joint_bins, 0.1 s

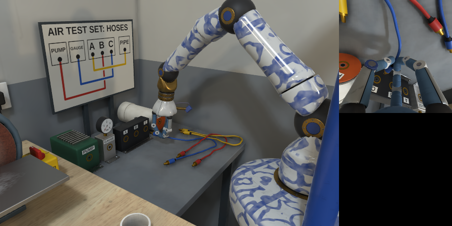R joints -17 40 -3 93 5 42 -109, 572 142 51, 8 5 -100, -50 86 0, 2, tips 0 -10 147, 7 7 145, -2 6 147. Torso joints 522. Base. Camera -265 607 506, 80 -48 -36, -51 -86 1

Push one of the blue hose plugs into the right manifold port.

128 129 128 127 128 128 128 21 128 128 128 128 128 128 128 128 128 128 128 128 128
